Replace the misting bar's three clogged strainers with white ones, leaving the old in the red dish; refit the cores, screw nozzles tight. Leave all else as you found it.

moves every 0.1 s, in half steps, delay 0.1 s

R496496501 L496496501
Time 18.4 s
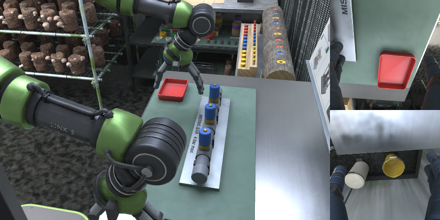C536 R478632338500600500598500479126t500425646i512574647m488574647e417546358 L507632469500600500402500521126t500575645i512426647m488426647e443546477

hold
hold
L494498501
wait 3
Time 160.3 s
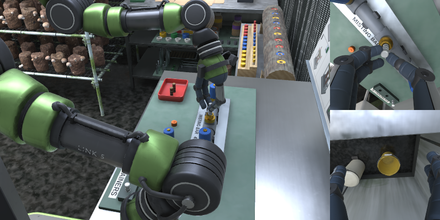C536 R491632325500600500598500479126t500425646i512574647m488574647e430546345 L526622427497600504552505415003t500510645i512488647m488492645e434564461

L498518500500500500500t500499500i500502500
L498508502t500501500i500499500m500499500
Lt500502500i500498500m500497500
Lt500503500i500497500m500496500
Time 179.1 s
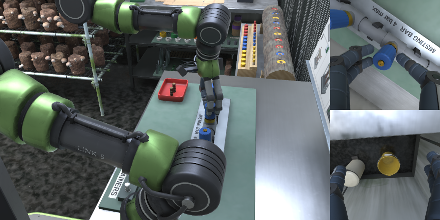C536 R491632325500600500598500479126t500425646i512574647m488574647e430546345 L527625429510595470471531591036t500528646i512474647m488474647e444555455

L492498497500348500500
L494500497500348502500
L495500495500348502500
L497498495500348502500
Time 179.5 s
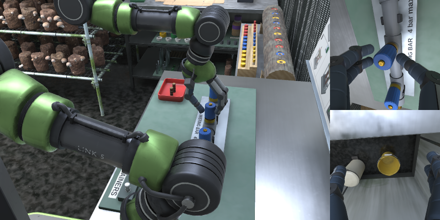C536 R491632325500600500598500479126t500425646i512574647m488574647e430546345 L527625428528595486416532544036t500527646i512474647m488474647e443556455

L499498496500348500500
L501496496500346500500
L500496498500346500500
L500496498498346500500
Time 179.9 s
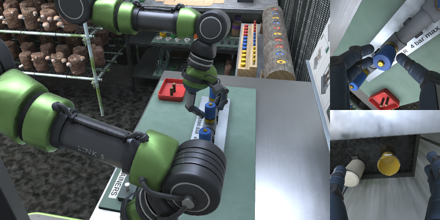C536 R491632325500600500598500479126t500425646i512574647m488574647e430546345 L527625428527595516418532452036t500527646i512474647m488474647e444555454

L502498498498348500500
L502500498498348500500
L504498501500352500500t500495500i500504500m500504500
L502498502500370500500t500494500i500505500m500505500
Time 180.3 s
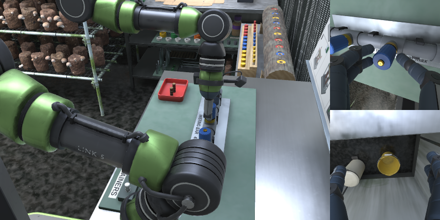C536 R491632325500600500598500479126t500425646i512574647m488574647e430546345 L528625427504595531487531406036t500527646i512474647m488474647e445554453

L502498502498398498500t500494500i500505500m500505500
L500498502498436498500t500494500i500505500m500505500
L498498502t500499499i500505500m500505500
Lt500497499i500502500m500502500
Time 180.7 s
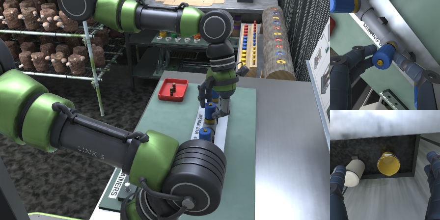C536 R491632325500600500598500479126t500425646i512574647m488574647e430546345 L528625427485595527547531417025t500521646i512479647m488478647e446553454

Lt500492497i500505498m500505498
Lt500486495i500508497m500508497
Lt500485495i500509497m500509497
Li500509497m500509497
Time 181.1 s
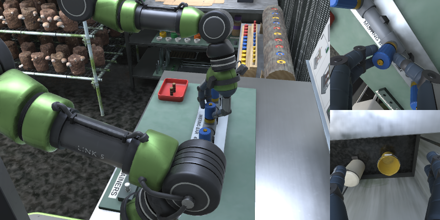C536 R491632325500600500598500479126t500425646i512574647m488574647e430546345 L528625427484595526550531419023t500520645i512481647m488480646e446553454

Li500510497m500510497
L493496503
hold
hold
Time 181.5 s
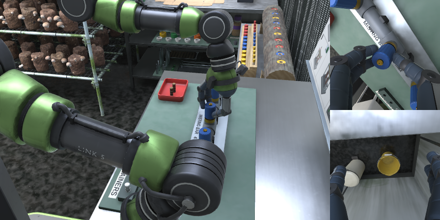C536 R491632325500600500598500479126t500425646i512574647m488574647e429546345 L528625427484595526550531419022t500520645i512481647m488480646e446554454

hold
L493496503500526500500
L491496503502558500500
L489496502502598500500
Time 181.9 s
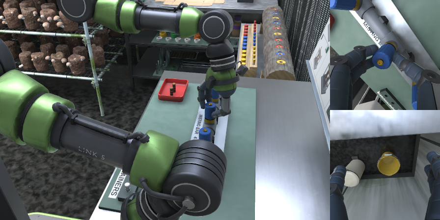C536 R491632325500600500598500479126t500425646i512574647m488574647e429546345 L528625427486595527545530416022t500520645i512481647m488481646e445554454

L487496502502626500500
L487498504500644502500
L487498506500652502500
L489496506500654502500
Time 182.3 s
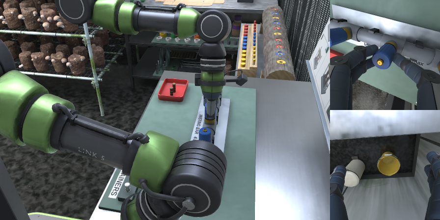C536 R491632325500600500598500479126t500425646i512574647m488574647e429546345 L527625427508595531478532408022t500520645i512481647m488481646e444555454

L490496508500654502500
L492496509500654502500
L492496511500654502500
L494496511500652500500
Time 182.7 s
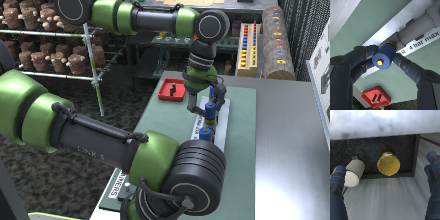C536 R491632325500600500598500479126t500425646i512574647m488574647e429546345 L527625428529595513414531460022t500520645i512481647m488481646e443556454

L496496511502652500500
L498496510502652500500
L501496508502652500500
L503496509500652500500
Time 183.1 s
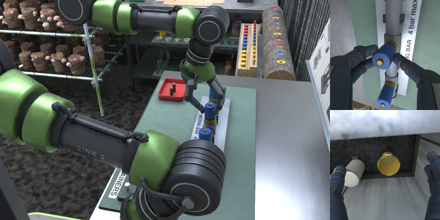C536 R491632325500600500598500479126t500425646i512574647m488574647e430546345 L527625429528595486415531542022t500520645i512481647m488481646e443556455

L503496507500652500500
L503496505500654500500
L504496503500654498500
L504496501500654498500
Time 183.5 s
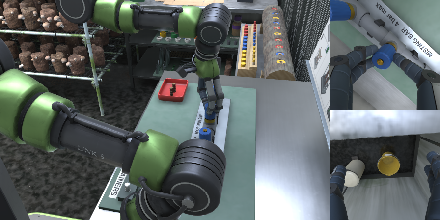C536 R491632325500600500598500479126t500425646i512574647m488574647e430546345 L527625429506595469480531593022t500520645i512481647m488481646e444555455

L502496498500652498500
L503496496500652498500
L501496496500648498500
L499496496500630500500
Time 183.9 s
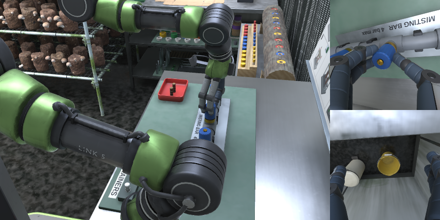C536 R491632325500600500598500479126t500425646i512574647m488574647e430546345 L528625429480595476560531574022t500520645i512481647m488481647e446554455

L499498496500604500500t500490497i500507498m500507498
L496496497500564500500t500497499i500503499m500502499
L496496501498526500500t500501500i500499500m500499500
L493496503498482500500t500502500i500498500m500498500
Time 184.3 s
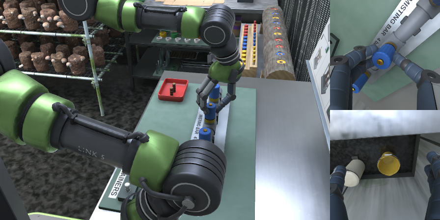C536 R491632325500600500598500479126t500425646i512574647m488574647e429546345 L528625429471595491590531532023t500520645i512481647m488480647e446553454

L493498505498444500500t500503500i500497500m500497500
L493498505500404500500t500504500i500496500m500496500
L491500507500376500500t500505500i500495500m500496500
L491498507500356500500
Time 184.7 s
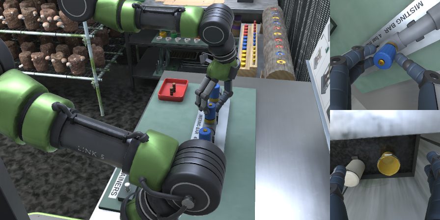C536 R491632325500600500598500479126t500425646i512574647m488574647e429546345 L528625429474595483580531552030t500524646i512478647m488477647e446554454

L491498507500350500500t500502500
L491498505502348500500
L491498503502348500500t500499500
L490498500502348500500
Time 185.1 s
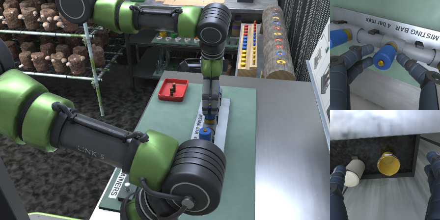C536 R491632325500600500598500479126t500425646i512574647m488574647e430546345 L527625429499595469503531595036t500528646i512474647m488474647e444555455

L490498498500348500500
L492498499500348500500
L492498497500348500500
L494498497500348502500
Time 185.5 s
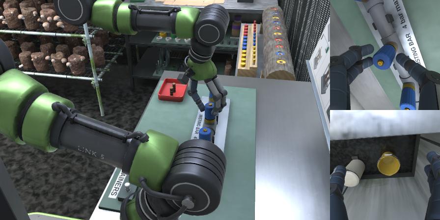C536 R491632325500600500598500479126t500425646i512574647m488574647e430546345 L527625429524595480428532561036t500527646i512474647m488474647e443556455

L495498495500348502500
L497498495500348502500
L499498496500348500500
L499498496500348500500
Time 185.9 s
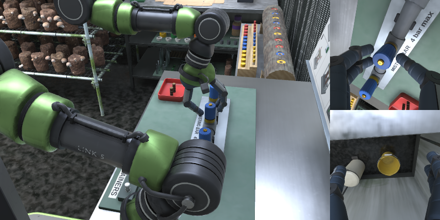C536 R491632325500600500598500479126t500425646i512574647m488574647e430546345 L527625428531595503405531492036t500527646i512474647m488474647e443556454

L501498496500346500500
L502498498498346500500
L502498498498348500500
L502498500498348500500
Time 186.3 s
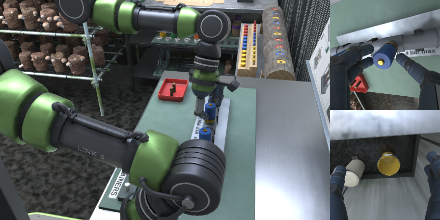C536 R491632325500600500598500479126t500425646i512574647m488574647e430546345 L527625428514595528456532416036t500527646i512474647m488474647e445555454

L502498500500352500500t500495500i500505500m500505500
L504498501500370500500t500494500i500506500
L502498502500396498500t500494500i500506500m500505500
L500498502498436498500t500499500i500506500m500505500
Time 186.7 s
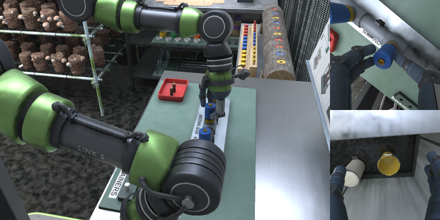C536 R491632325500600500598500479126t500425646i512574647m488574647e430546345 L528625428488595529533532411028t500523646i512478647m488478647e446553453

Lt500497499i500502499m500501499
Lt500492497i500505498m500504498
Lt500487495i500508497m500507497
Lt500486495i500509497m500509497
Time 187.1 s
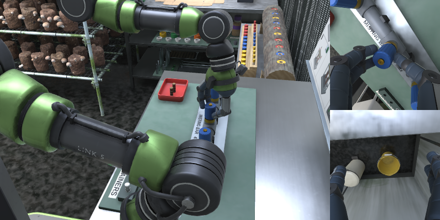C536 R491632325500600500598500479126t500425646i512574647m488574647e429546345 L528625428484595526550531419025t500522646i512480647m488480646e446554454

Li500509497
L496496501502514500500i500510497
L494496501500540500500
L492496501500576500500
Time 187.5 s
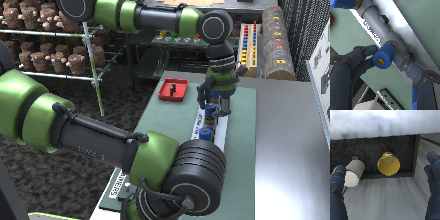C536 R491632325500600500598500479126t500425646i512574647m488574647e429546345 L528625427485595527547531417023t500521645i512480646m488481646e446554454

L489496502500612500500
L489496502500636500500
L489496504500648500500
L489496504500652500500
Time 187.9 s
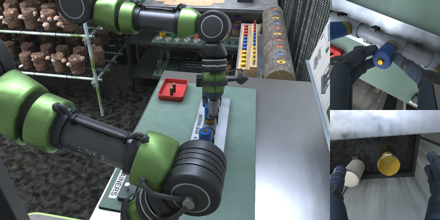C536 R491632325500600500598500479126t500425646i512574647m488574647e429546345 L527625427504595531488531406022t500521645i512481646m488481646e444555454

L491496507500652502500
L493496507500652502500
L492496509500652502500
L494496509500652500500
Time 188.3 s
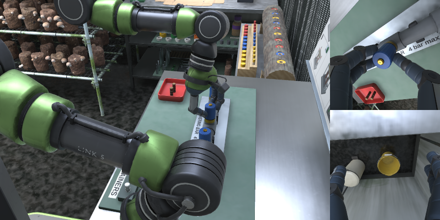C536 R491632325500600500598500479126t500425646i512574647m488574647e429546345 L527625428527595516419531451022t500521645i512481647m488481646e443556454

L496496510500652500500
L497496508502652500500
L499496508502652500500
L501496506502654500500
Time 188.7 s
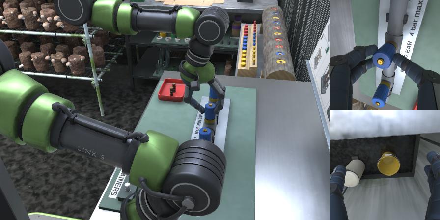C536 R491632325500600500598500479126t500425646i512574647m488574647e429546345 L527625429530595489411531532022t500520645i512480647m488481646e443556455

L501496506500654500500
L501496504500654500500
L502496502500652500500
L502496500502652500500
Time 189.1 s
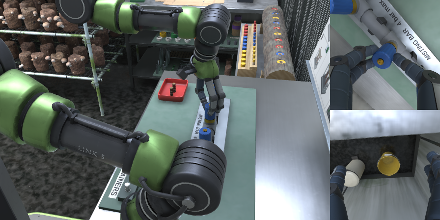C536 R491632325500600500598500479126t500425646i512574647m488574647e429546345 L527625429510595470470532590022t500520645i512480647m488481646e444556455

L502496500500652500500
L500496498500654498500
L500496498498654498500
L499496496500640498500
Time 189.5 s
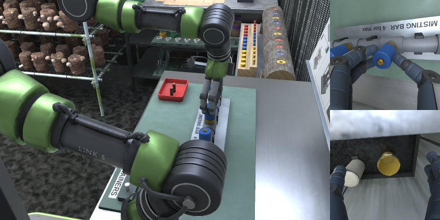C536 R491632325500600500598500479126t500425646i512574647m488574647e429546345 L528625429483595474551531580022t500520645i512481647m488481646e446554455

L498498498500618498500
L496498497498584500500t500494498i500505498m500504499
L496496499498546500500t500501500i500500501m500501500
L495496503498504500500t500502500i500498500m500499500
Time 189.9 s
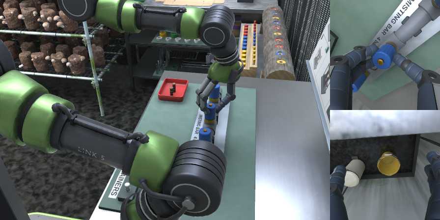C536 R491632325500600500598500479126t500425646i512574647m488574647e429547345 L528625428471595491590531532023t500521645i512481647m488481646e446553454

L495498505498464500500t500502500i500497500m500497500
L493498505498424500500t500503500i500496500m500496500
L491498505498388500500t500503500i500496500
L491498505500364500500m500498500
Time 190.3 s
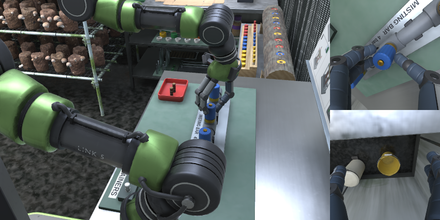C536 R491632325500600500598500479126t500425646i512574647m488574647e429546345 L528625429473595486584531545029t500524645i512478647m488477647e446554454

L491500505500352500500i500497500m500498500
L491498503500348500500t500501500
L489498502500348500500
L490498500500348500500t500501500m500499500
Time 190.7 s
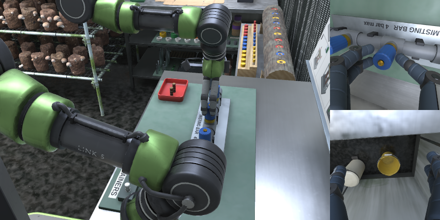C536 R491632325500600500598500479126t500425646i512574647m488574647e430546345 L527625429492595470524531592034t500526645i512474647m488475647e444555455

L490498500502348500500
L492498499502348502500
L492498499500348502500
L494498497500348500500
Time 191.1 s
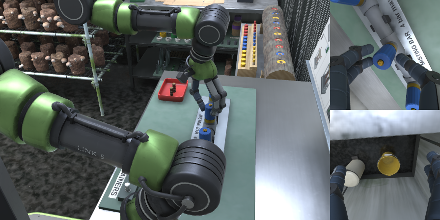C536 R491632325500600500598500479126t500425646i512574647m488574647e430546345 L527625429522595478435531569035t500527645i512474647m488474647e443556455

L494498497500348500500
L495498495500348500500
L497498495500348502500
L499498496500348502500
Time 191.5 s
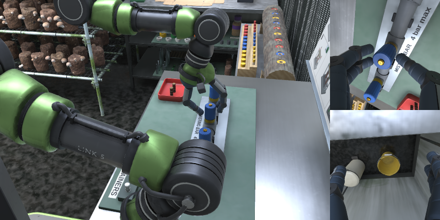C536 R491632325500600500598500479126t500425646i512574647m488574647e430546345 L527625428532595503405532492036t500527645i512474647m488474647e443556454

L501498496500348500500
L501498496500346500500
L502498498498346500500
L502498498498348500500
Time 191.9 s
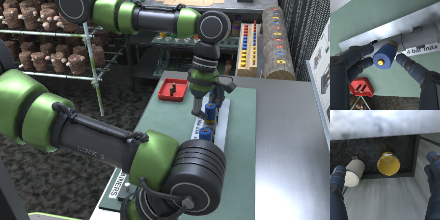C536 R491632325500600500598500479126t500425646i512574647m488574647e430546345 L527625428517595527447532421036t500527645i512474647m488474647e444555454

L504498501498348498500
L502498500500360498500t500496500i500506499m500505500
L502498502500382498500
L500498502498416500500t500496500i500506500m500505500
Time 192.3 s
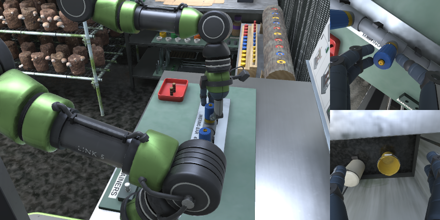C536 R491632325500600500598500479126t500425646i512574647m488574647e430546345 L528625428494595531517532407034t500526645i512475647m488475647e446554454

L500498502498454500500t500496500i500505500m500505500
Lt500501500i500504500m500505500
Lt500496499i500503499m500502499
Lt500491497i500506498m500505498
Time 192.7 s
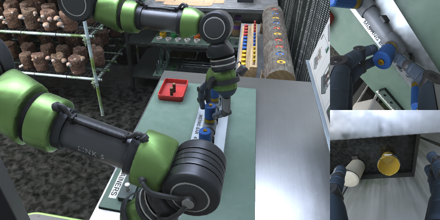C536 R491632325500600500598500479126t500425646i512574647m488574647e430546345 L528625428483595526550531419026t500523645i512480647m488480647e446553454

Lt500487496i500508497m500508497
Lt500488496i500508497
L496496501t500488496i500510497m500509497
L496496501500514500500t500481493i500516495m500515495
L494496501500538500500t500474487i500522491m500521491
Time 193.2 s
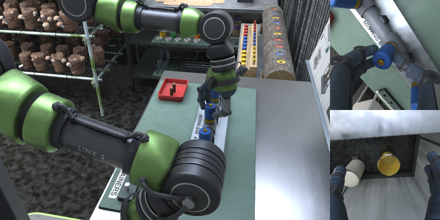C536 R491632325500600500598500479126t500425646i512574647m488574647e430546345 L528625428483595526550531419023t500521645i512481646m488481646e446553454

L492496501500572500500t500473487
L490496500500604500500t500473487m500521491
L487496502500626500500i500522490
L487496502500638500500
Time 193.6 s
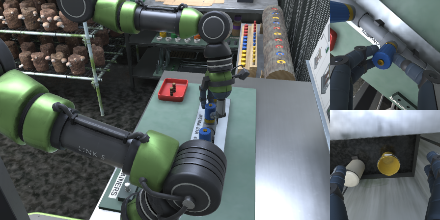C536 R491632325500600500598500479126t500425646i512574647m488574647e429546345 L528625427493595530520531407021t500520644i512482646m488482646e445554454

L489496504500642500500
L489496504500642500500
L491496507500642500500
L490496508502642500500
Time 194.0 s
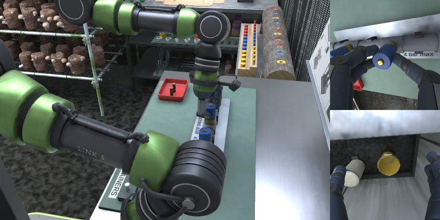C536 R491632325500600500598500479126t500425646i512574647m488574647e429546345 L527625428515595527454531417021t500520644i512482646m488483646e444555454

L492496509502642500500
L494496509502640500500
L496496510500640502500
L496496510500640502500
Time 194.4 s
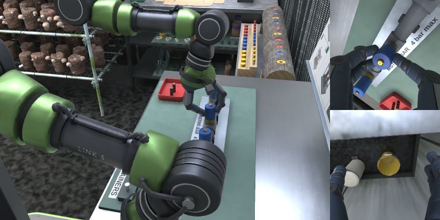C536 R491632325500600500598500479126t500425646i512574647m488574647e429546345 L527625428531595504406532488020t500520644i512482646m488482646e443556455

L499496508500642500500
L499496508500642498500
L501496506500642498500
L501496506502642498500
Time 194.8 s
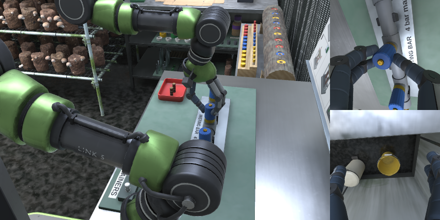C536 R491632325500600500598500479126t500425646i512574647m488574647e429546345 L527625429524595480427531561020t500520644i512482646m488482646e444556455

L503496505502642500500
L504496503500642500500
L502496502500636500500
L502496500500622498500
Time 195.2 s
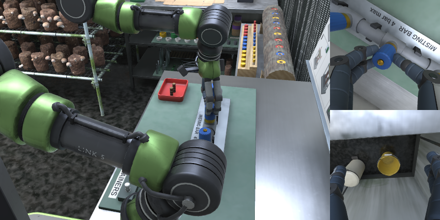C536 R491632325500600500598500479126t500425646i512574647m488574647e429546345 L527626429504595470486531594020t500520644i512482646m488482646e445555455

L500496500500604498500
L500496500498586498500
L498496500498570500500
L498496500498558500500
